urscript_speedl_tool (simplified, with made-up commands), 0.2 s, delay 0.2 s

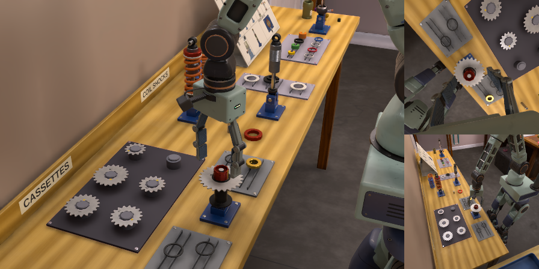R 32 666 973, 0 100 1, -73 -1 69, 87. Base. Camera 806, 0 53 85, 100 0 0

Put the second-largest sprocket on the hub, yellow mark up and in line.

speedl(in_tool([0.095, 0.216, 0.033, -0.01, 0.00, 0.31]), a=5)
rq_move(76)
set_base([0.000, 0.000, 0.00])
